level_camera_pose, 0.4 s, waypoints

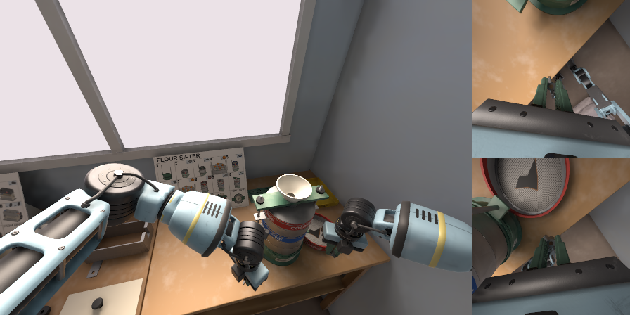R 333 596 285, 0 100 1, 96 0 -29, 16. L 31 594 207, 0 100 0, 62 0 -78, 16. Base. Camera 696, 0 57 82, 100 0 0
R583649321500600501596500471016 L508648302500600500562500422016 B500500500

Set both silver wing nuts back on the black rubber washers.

R580613324500600500600500502000 L512612308500600500582500442000
